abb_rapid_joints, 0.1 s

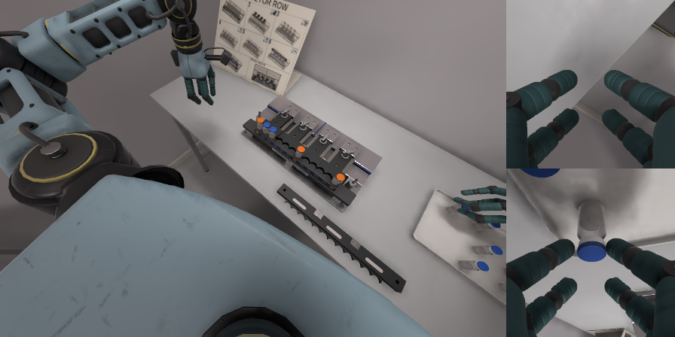R joints 93 66 -115 64 -50 62 11, 538 -433 64, 21 42 -88, -89 45 0, 23, tips 18 -20 131, 19 20 131, -19 20 130, -19 -20 131. L joints 81 86 -70 119 -85 100 -120, 387 368 195, 0 0 -100, -89 -46 0, 20, tips 19 18 131, 19 -18 131, -19 -18 131, -19 18 131. Torso joints 691. Base. Camera 106 32 550, 38 23 -90, 52 -86 0
T_ROB_R: MoveAbsJ [93.4,66.3,-115.4,64.5,-49.5,62.5,11.1], vmax, fine, tool0;
T_ROB_R: g_MoveTo 23.2;
T_ROB_R: Set_thumb [18.5,-19.8,130.7];
T_ROB_R: Set_index [18.6,19.6,131.0];
T_ROB_R: Set_middle [-18.6,19.8,130.5];
T_ROB_R: Set_ring [-18.6,-19.8,131.0];
T_ROB_L: MoveAbsJ [80.6,85.9,-69.7,118.6,-85.4,99.7,-119.7], vmax, fine, tool0;
T_ROB_L: g_MoveTo 19.8;
T_ROB_L: Set_thumb [18.5,18.0,131.3];
T_ROB_L: Set_index [18.6,-18.1,130.8];
T_ROB_L: Set_middle [-18.6,-17.8,131.0];
T_ROB_L: Set_ring [-18.6,17.9,130.9];
Set_torso [690.9];
Set_base [0.0,0.0,0.0];

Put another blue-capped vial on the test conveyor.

T_ROB_R: g_MoveTo 15.4;
T_ROB_R: Set_thumb [18.5,-15.8,130.7];
T_ROB_R: Set_index [18.6,14.6,131.0];
T_ROB_R: Set_middle [-18.6,15.9,130.5];
T_ROB_R: Set_ring [-18.6,-14.8,131.0];
T_ROB_L: g_MoveTo 19.7;
T_ROB_L: Set_index [18.6,-17.6,131.6];
T_ROB_L: Set_middle [-18.6,-17.6,131.1];
T_ROB_L: Set_ring [-18.6,17.6,131.1];
Set_base [-0.1,0.0,0.0];
